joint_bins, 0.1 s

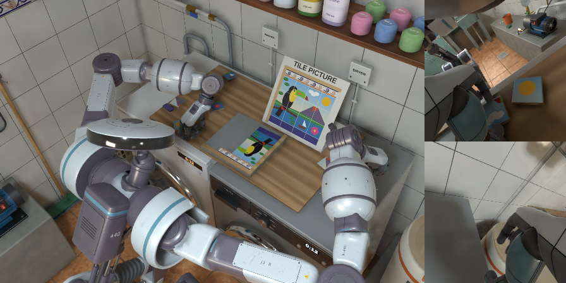R joints 147 77 -99 113 63 -90 73, 701 -503 150, 1 -1 -100, 76 -65 1, 37, tips 23 18 142, 23 97 143, 9 54 93. L joints 132 49 -100 111 124 -105 -120, 555 213 13, -1 2 -100, 100 -7 -1, 29, tips 24 -25 135, 24 -94 136, 9 -53 88. Torso joints 288. Base. Camera -248 -791 1314, 46 51 -73, 68 -73 -8

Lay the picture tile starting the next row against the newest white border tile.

128 128 128 128 128 128 128 80 128 128 128 128 128 128 128 128 128 129 128 129 128 129 127 129 30 128 130 128 127 126 129 128 128 127 128 128 128 128
